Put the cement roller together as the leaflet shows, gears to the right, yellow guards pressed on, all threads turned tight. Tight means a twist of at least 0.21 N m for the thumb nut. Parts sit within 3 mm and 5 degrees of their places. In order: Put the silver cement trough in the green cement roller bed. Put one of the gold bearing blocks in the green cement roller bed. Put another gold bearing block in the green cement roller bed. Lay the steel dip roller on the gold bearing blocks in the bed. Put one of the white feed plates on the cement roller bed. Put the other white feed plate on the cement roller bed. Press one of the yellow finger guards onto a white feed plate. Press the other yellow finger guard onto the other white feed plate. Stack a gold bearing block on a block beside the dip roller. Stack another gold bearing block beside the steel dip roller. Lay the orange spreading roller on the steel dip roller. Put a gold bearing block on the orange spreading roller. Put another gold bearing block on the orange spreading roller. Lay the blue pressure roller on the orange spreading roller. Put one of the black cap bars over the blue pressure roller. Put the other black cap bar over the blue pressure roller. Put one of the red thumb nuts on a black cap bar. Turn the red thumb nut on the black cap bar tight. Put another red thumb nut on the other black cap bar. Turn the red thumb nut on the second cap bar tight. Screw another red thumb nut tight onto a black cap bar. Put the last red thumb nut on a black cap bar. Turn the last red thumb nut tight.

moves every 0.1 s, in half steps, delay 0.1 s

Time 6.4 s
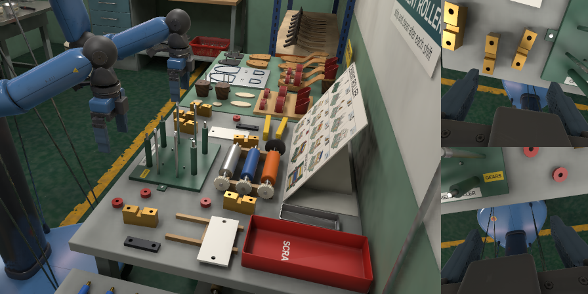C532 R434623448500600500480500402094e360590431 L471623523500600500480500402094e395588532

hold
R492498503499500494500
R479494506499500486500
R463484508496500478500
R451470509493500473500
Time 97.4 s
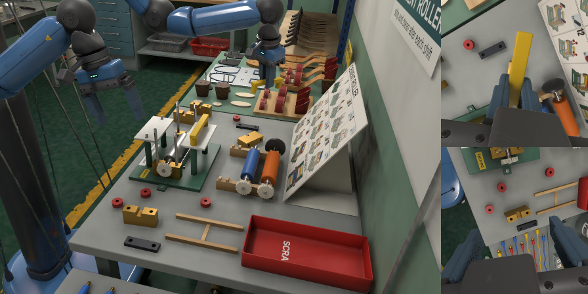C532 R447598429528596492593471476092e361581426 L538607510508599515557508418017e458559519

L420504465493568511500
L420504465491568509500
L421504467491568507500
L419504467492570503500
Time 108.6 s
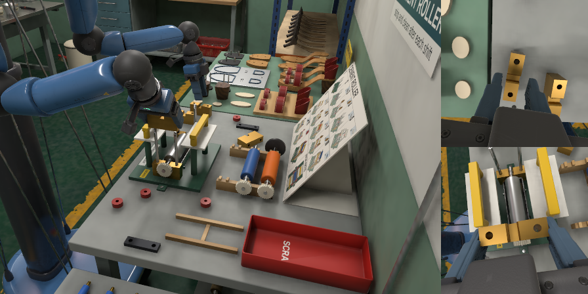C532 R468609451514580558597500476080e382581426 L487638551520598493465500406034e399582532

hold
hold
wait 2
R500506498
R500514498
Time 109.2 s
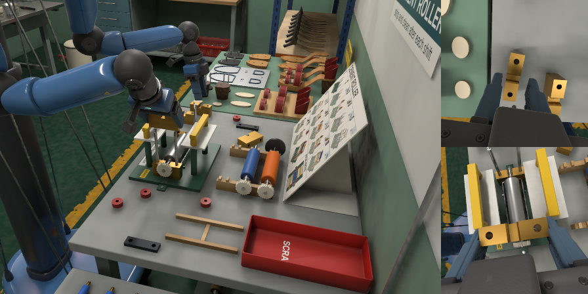C532 R468609451515580558597500476080e382581426 L487638551520598493465500406034e399582532

R498516500
R498514500
hold
hold
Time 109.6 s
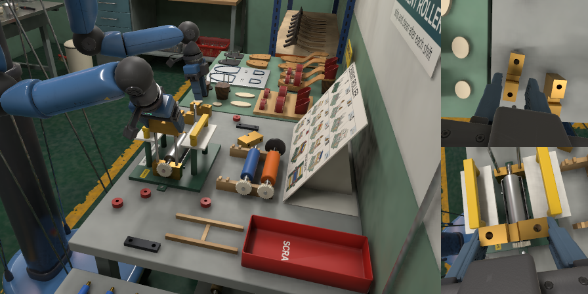C532 R468613451514580558597500476080e381581426 L487638551520598493465500406034e399582532

hold
hold
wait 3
R498500500
R498502498
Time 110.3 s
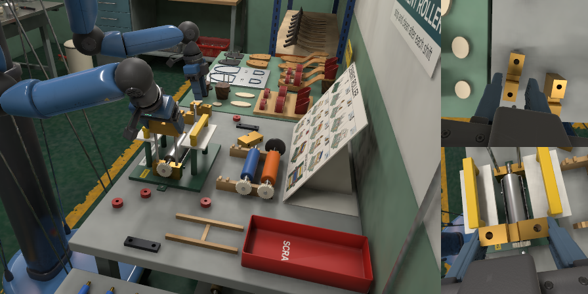C532 R468613451515580558597500476080e381581426 L487638551520598493465500406034e399582532

R497504496
R499502494
R502502498500500500500
R504500501
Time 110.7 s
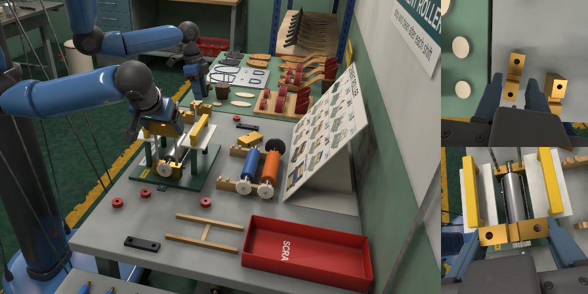C532 R468614451514580559597500476080e381581426 L487638551520598493465500406034e399582532

R501500504
R494500503
R494498497
R497498494
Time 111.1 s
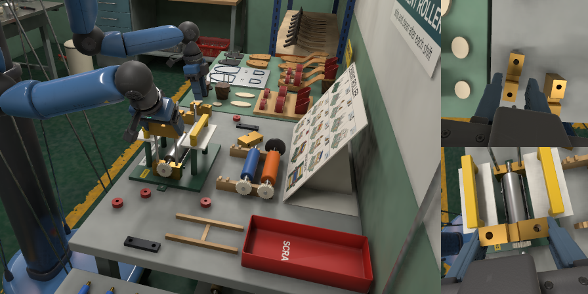C532 R468615451515580558597500476080e381582426 L487638551519598493465500406034e399582532

R499500496
R500502500
hold
hold
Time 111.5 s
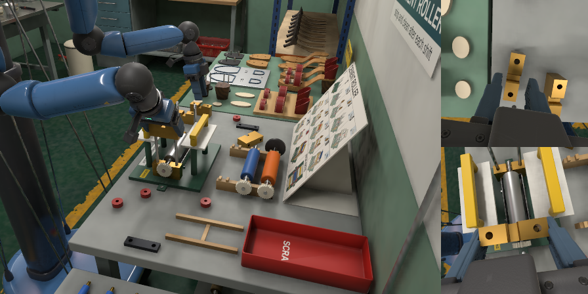C532 R468615451514580558597500476080e381581426 L487638551520598493465500406034e399582532

hold
hold
R500514500
R500536500
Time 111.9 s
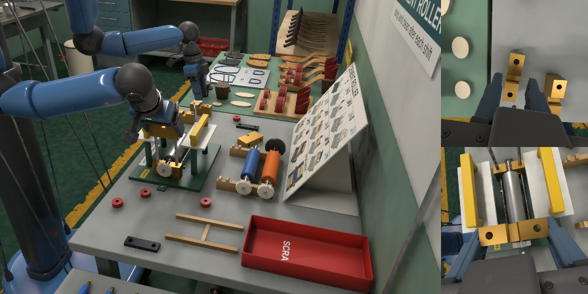C532 R468616451514580558597500476080e381581426 L487638551520598493465500406034e399582532

R498552500
R498560498
R498562498
R498554500
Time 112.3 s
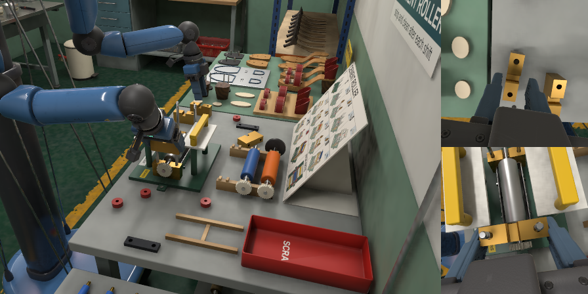C532 R468630451514580558597500476080e380582427 L487638551520598493465500406034e399582532

R500540500
R500528498
R498512498
hold
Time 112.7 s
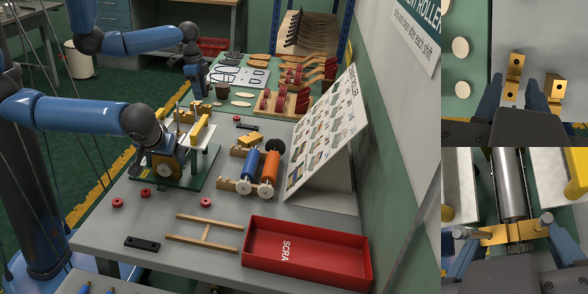C532 R468637451514580558597500476080e380581427 L487638551520598493465500406034e399582532

hold
R500500500500500500510 L500524500
R500500500500500500508 L500546500
L500548500
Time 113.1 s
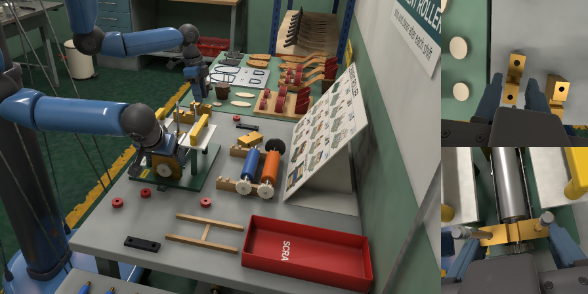C532 R468637451514580558597500476080e381581427 L487643551519598493465500406034e399582532

L500538500502502500475
L500520500
L498504500500500500500
R498500500
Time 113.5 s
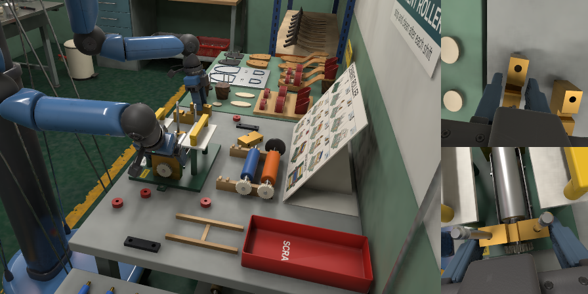C532 R468638451514580558597500476088e380581427 L487648551519598493465500406024e399582532

hold
hold
R500496498 L500496498
R496478486 L499476494
R492460473 L498450486
